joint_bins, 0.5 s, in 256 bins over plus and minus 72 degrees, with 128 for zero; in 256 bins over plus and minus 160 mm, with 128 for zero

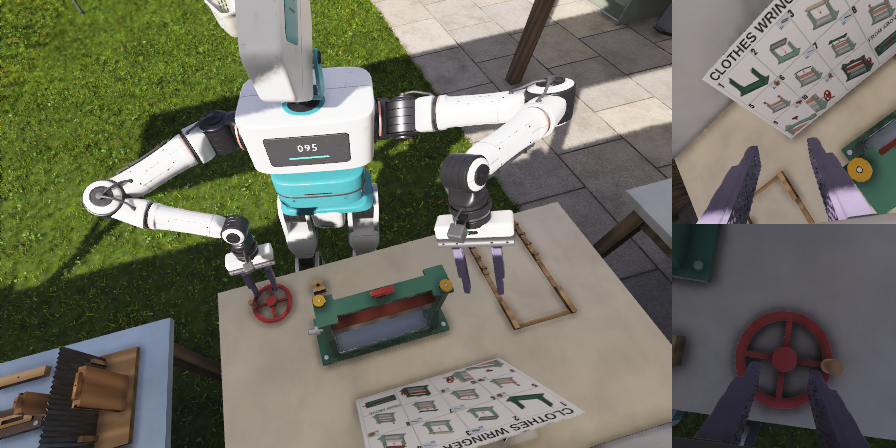R joints 90 54 -121 137 -129 66 79, 342 -190 81, 25 6 -97, 24 -97 0, 50. L joints 135 65 -115 119 -96 90 31, 475 357 367, 44 25 -86, -23 -90 -38, 50. Torso joints 390. Base. Camera 726 113 1017, -54 -7 -84, 1 100 -9

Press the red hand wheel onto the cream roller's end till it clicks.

128 128 128 128 128 128 128 99 128 142 120 137 107 122 149 100 127 128 128 128
